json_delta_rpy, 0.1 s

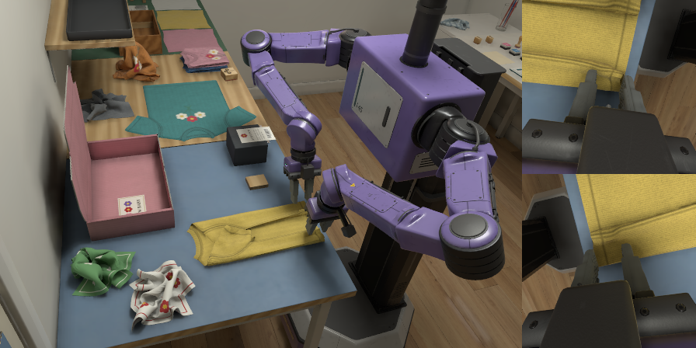R 299 11 48, 1 26 -97, 100 -2 0, 32. L 302 129 47, 0 -26 -97, -100 2 0, 31. Base. Camera 750 825 896, -28 -71 -64, -95 31 7

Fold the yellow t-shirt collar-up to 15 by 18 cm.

{"right": {"position": {"x": -0.7, "y": -0.3, "z": -5.1}}, "left": {"position": {"x": -0.2, "y": 0.0, "z": -4.9}}}
